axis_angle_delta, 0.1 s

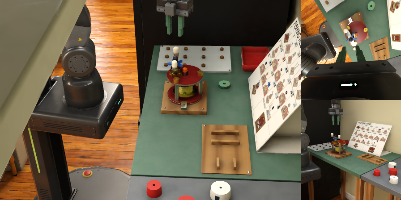R 393 66 270, 0 0 -100, 98 -19 0, 29. Base. Camera 729 -1367 1041, -24 78 -58, 96 26 -4

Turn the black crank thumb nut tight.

done
